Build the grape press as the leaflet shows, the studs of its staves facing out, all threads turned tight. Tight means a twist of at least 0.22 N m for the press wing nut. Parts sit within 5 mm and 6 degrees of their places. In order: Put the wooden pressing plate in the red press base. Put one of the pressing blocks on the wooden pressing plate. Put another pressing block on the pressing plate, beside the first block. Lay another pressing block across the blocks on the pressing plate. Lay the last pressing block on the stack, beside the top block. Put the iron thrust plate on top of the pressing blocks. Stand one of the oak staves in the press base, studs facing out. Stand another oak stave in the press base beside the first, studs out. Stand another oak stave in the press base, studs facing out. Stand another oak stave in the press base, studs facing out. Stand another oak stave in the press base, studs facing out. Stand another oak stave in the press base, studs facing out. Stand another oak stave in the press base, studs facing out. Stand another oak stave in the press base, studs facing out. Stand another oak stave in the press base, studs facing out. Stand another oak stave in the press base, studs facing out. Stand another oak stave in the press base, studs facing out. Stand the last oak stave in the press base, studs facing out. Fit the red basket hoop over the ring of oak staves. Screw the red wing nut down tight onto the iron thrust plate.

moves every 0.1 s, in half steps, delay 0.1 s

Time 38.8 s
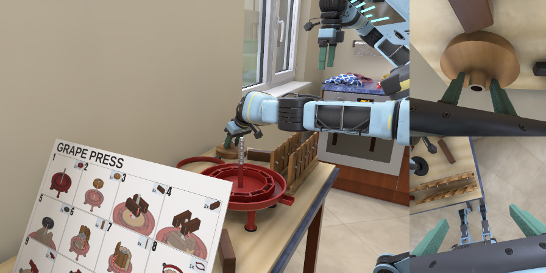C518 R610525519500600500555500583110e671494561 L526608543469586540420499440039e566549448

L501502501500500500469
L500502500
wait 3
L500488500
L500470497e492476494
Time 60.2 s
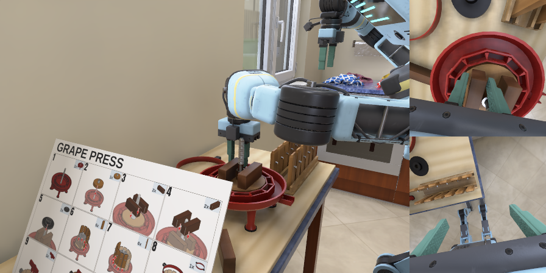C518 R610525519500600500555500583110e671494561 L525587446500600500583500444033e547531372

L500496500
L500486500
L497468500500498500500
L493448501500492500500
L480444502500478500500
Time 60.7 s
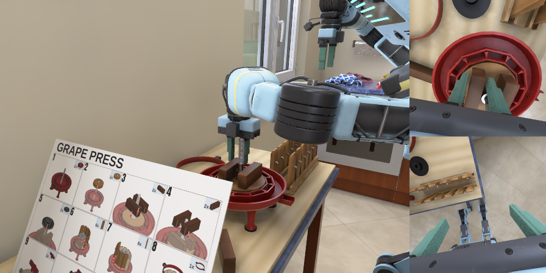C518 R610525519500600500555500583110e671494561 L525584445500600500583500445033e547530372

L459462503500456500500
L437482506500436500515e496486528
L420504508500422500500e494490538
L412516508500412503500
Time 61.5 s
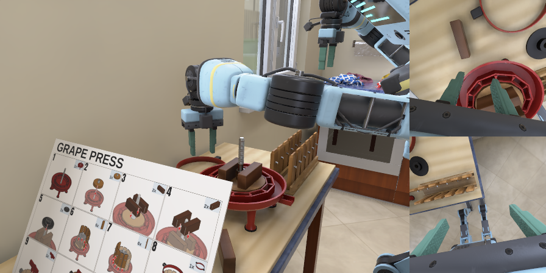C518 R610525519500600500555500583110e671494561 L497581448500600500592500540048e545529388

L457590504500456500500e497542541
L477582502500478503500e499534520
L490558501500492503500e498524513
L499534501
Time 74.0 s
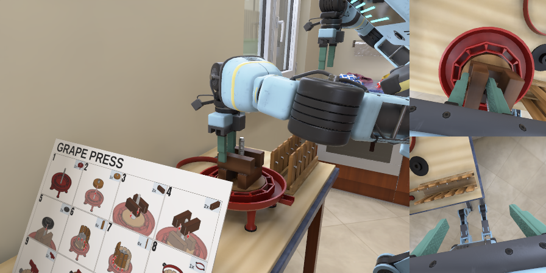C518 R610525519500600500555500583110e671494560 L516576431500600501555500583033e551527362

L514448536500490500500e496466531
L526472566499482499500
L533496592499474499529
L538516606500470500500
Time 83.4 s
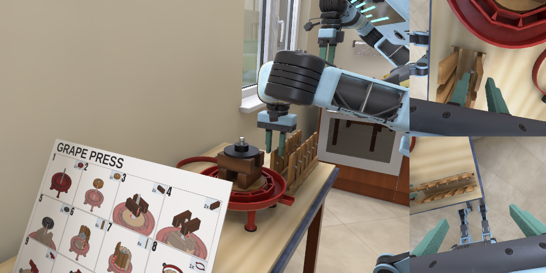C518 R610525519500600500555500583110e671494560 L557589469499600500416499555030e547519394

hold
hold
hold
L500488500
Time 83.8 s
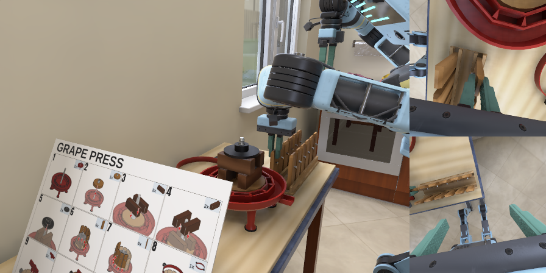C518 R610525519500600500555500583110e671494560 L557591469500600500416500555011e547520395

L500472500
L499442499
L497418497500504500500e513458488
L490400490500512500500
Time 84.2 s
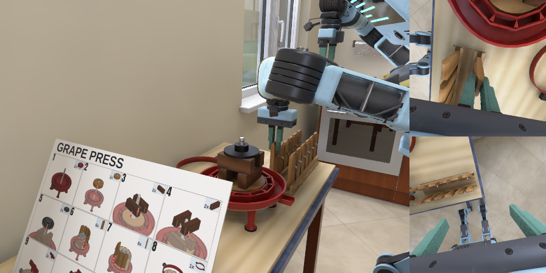C518 R610525519500600500555500583110e671494560 L557581469500600500417500555011e547517394

L482390484500522500500
L469392472500538500500
L458402463500552500500
L447412451499564499500e509488462
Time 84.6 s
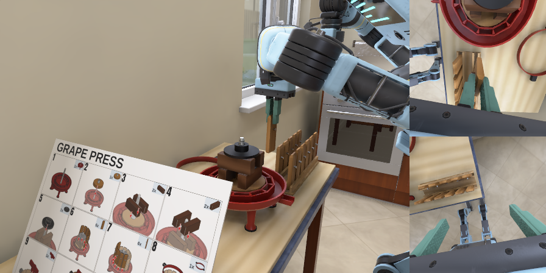C518 R610525519500600500555500583110e671494560 L551558464500600501431499573011e550509388

L439422442497576500500e509490462
L433436439499582501500e506500462
L432448438500584500500e503508465
L432462438500586500500e501512469
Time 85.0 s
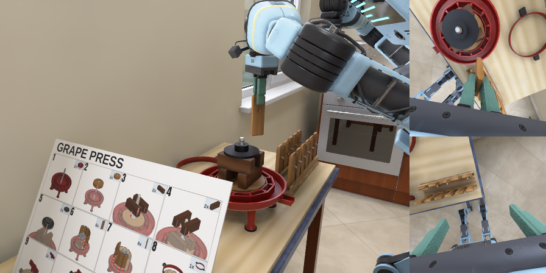C518 R610525519500600500555500583110e671494561 L538542451500600501482499598011e552508380

L433470439500584500500e501512475
L433480439499582501500e501514477
L433490439499584501500e501514477
L434508441500582500500
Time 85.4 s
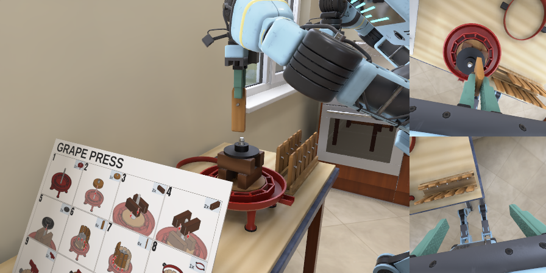C518 R610525519500600500555500583110e671494561 L523536438500600501544499590011e552511374

L436532442500580500500
L445562450500570500500
L460588463501550501500
L477600481500530503500e501540466
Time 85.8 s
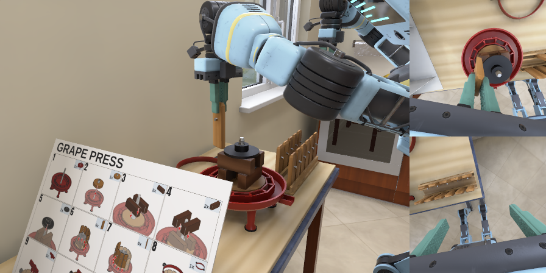C518 R610525519500600500555500583110e671494561 L510546426501600501584499554011e551517368

L489596491499514501500
L497576497500506500500
L500552500
L501528501
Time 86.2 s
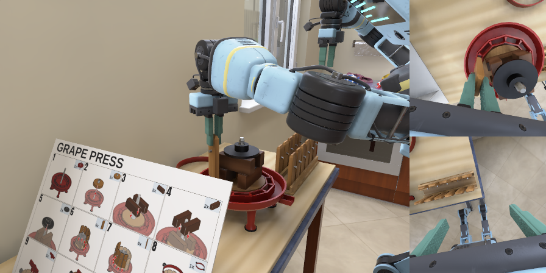C518 R610525519500600500555500583110e671494561 L508565424500600500590500545011e551526363

hold
hold
hold
hold
L503510500
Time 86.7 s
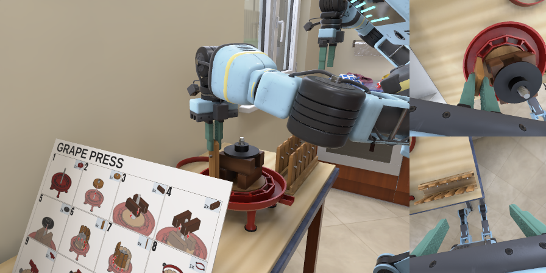C518 R610525519500600500555500583110e671494561 L508567424500600500589500545011e551527362

L504520499
L503528500500498500500
L500532500
L500530500
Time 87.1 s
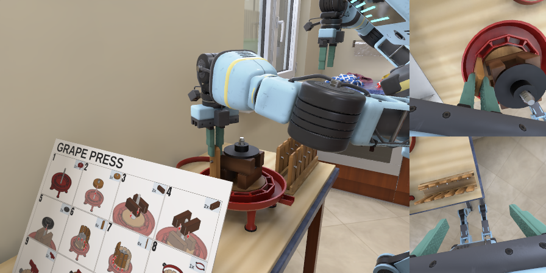C518 R610525519500600500555500583110e671494560 L508572424500600500589500545011e551529361

L500524500
L500512500
L500506500
hold
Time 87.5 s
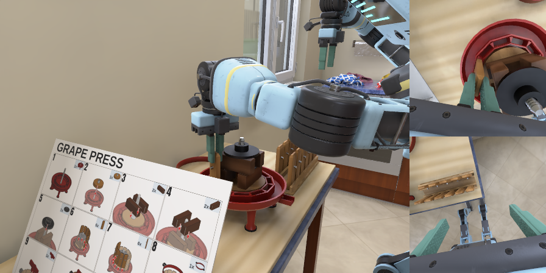C518 R610525519500600500555500583110e671494560 L508575424499600501589500546011e551531361

hold
L499504499500500500510
L497502500500500500508
L497490500
L501470501500502500500e501480504
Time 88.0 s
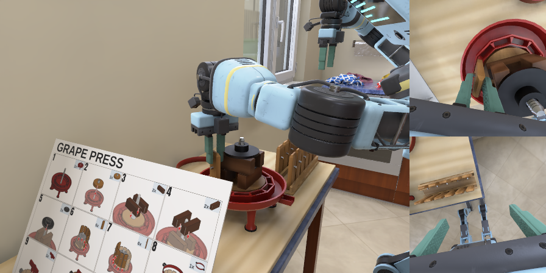C518 R610525519500600500555500583110e671494561 L508576424500600501589500546019e551531360

L507444505500504500500
L518430511500510500500
L546440526500522500500
L575458543500536500511
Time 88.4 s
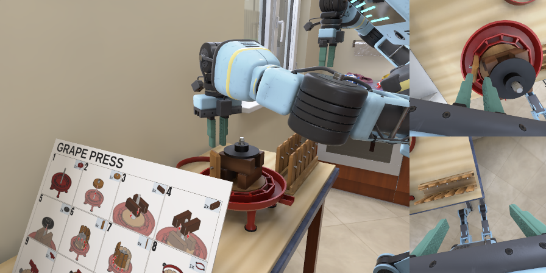C518 R610525519500600500555500583110e671494560 L511563426500600501592500540019e551526362

L594478555500548500500
L604494562499552499500e495488521
L607500562499554499500e493486528
L608502564500554500500e491484538
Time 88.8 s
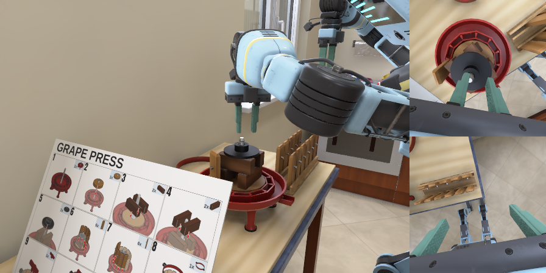C518 R610525519500600500555500583110e671494560 L532559438500600500600500505030e551523365

L608508564500554500500e490484545
L607520562499554499500
L600540558499550499500
L587560550501544499500
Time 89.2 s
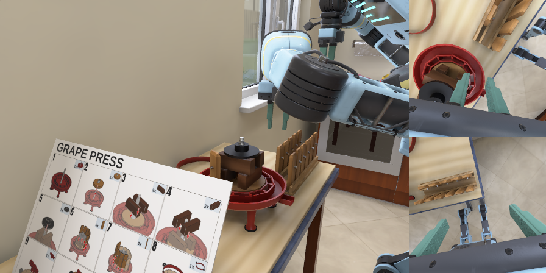C518 R610525519500600500555500583110e671494560 L556562452499600500593501464030e549520375

L564574536501532499500
L537580523500518500500e490526531
L518564511500508500500
L507540505501504499500
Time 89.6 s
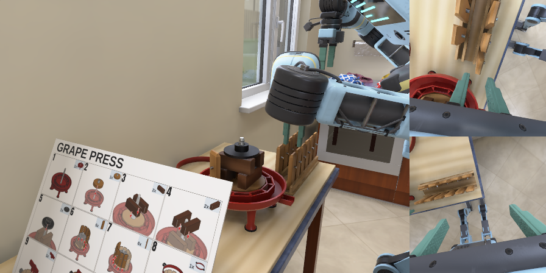C518 R610525519500600500555500583110e671494560 L568578459499600500584501446030e546525385

L501520501
hold
hold
hold
L500516500
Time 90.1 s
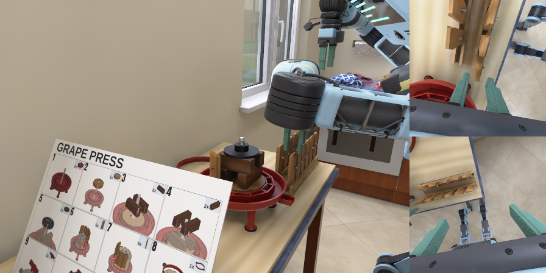C518 R610525519500600500555500583110e671494560 L569582459499600500583501445030e545528386

L497532500499498499500
L497540500
L500536500500500500470
L503524500
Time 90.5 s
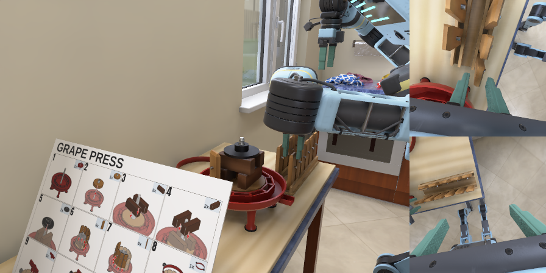C518 R610525519500600500555500583110e671494561 L568588459500600500584500445030e545531386

L500508500
hold
hold
hold
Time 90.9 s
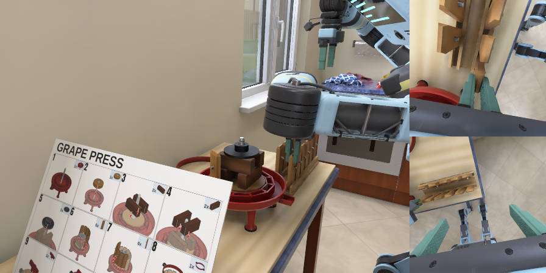C518 R610525519500600500555500583110e671494561 L568591459500600500584500445011e545532386

hold
hold
hold
hold
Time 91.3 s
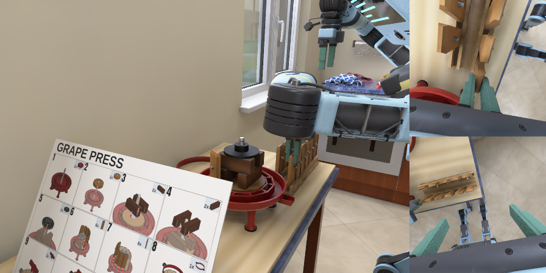C518 R610525519500600500555500583110e671494561 L568590459500600500584500445011e545532386

hold
L500488500
L500470500
L497442503500496500500
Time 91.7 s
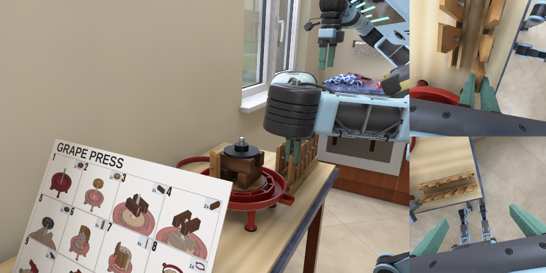C518 R610525519500600500555500583110e671494560 L568590459500600500584500445011e545532386

L491420505500490500500e507458502
L477408513500472500500e510446505
L460406521500450500500
L445426526500432500500
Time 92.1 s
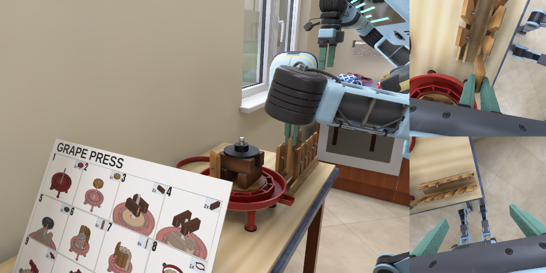C518 R610525519500600500555500583110e671494560 L566573461500600500589500455011e546523387

L434452529500418500500
L431476526500412500500e505480517
L434492520499410501500
L436500513500410503500
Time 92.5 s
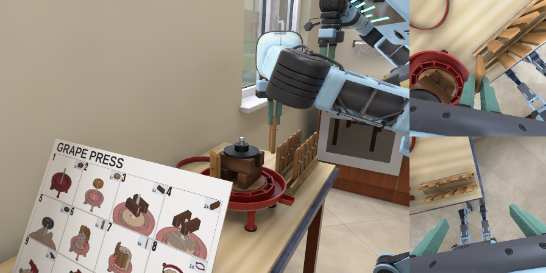C518 R610525519500600500555500583110e671494560 L552562466501600500599499512011e547517390

L436506507501408501500
L439508499501408501500e501496501
L441508495500410500500e503492500
L444504489500410500500
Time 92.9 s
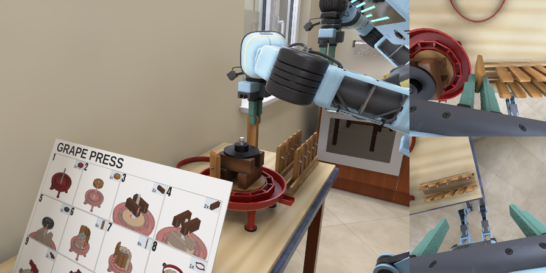C518 R610525519500600500555500583110e671494561 L538563468500600500568500574011e548516392

L445504482499410501500
L447506475499410501500
L450508470501408501500e501498483
L453508464501408501500e502496476
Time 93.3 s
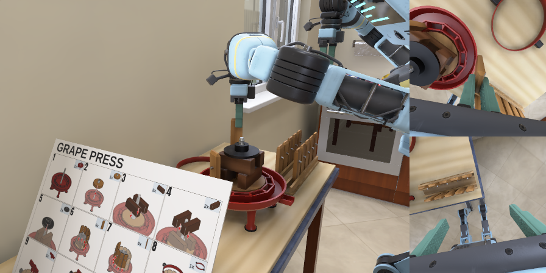C518 R610525519500600500555500583110e671494560 L526564464500600500505500600011e548517391

L455504457500410500500e501500475
L458506452500410500500e501504469
L458508446500410500500e503504465
L461506440500410500500e504504461
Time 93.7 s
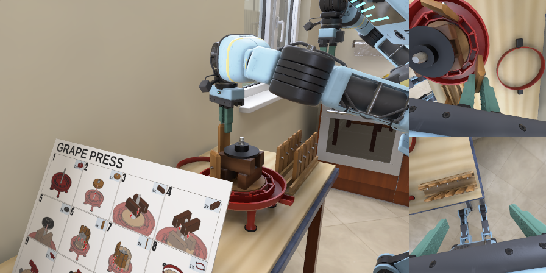C518 R610525519500600500555500583110e671494561 L516565455500600500439500580011e548517385

L466504436499414501500e506502459
L471504442499426501500e507500463
L479504451500440500500
L487502466500460500500
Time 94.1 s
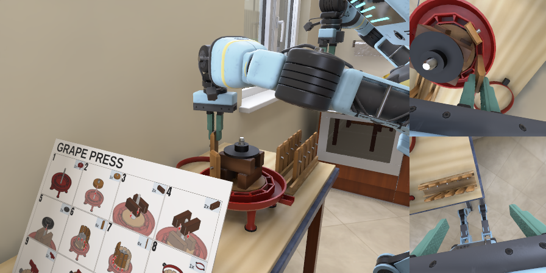C518 R610525519500600500555500583110e671494561 L508567442500600500404500528011e549517377

L491502478500476500500
L496500490500488500500
hold
L500500500
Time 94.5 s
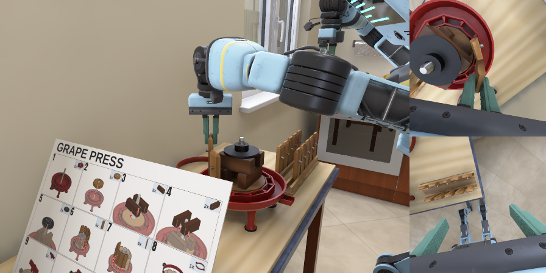C518 R610525519500600500555500583110e671494560 L506567436500600501400500506011e550518373

hold
L500502500
L503510500
L504520499
L503528497
